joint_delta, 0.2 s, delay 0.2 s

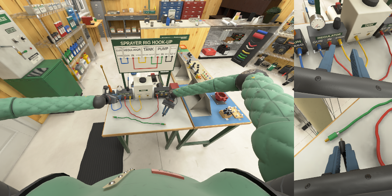R joints 80 36 -125 84 -37 68 -127, 638 -172 57, -66 45 -59, 56 83 0, 13. L joints 73 64 -106 124 1 -39 -97, 712 231 231, 76 -35 -54, -42 -91 0, 34. Torso joints 929. Base. Head -1 48. Camera 145 0 835, 66 -2 -75, -2 -100 0

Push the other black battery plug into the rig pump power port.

R532544516543535456566488 L499499500499499500501500 B500500500
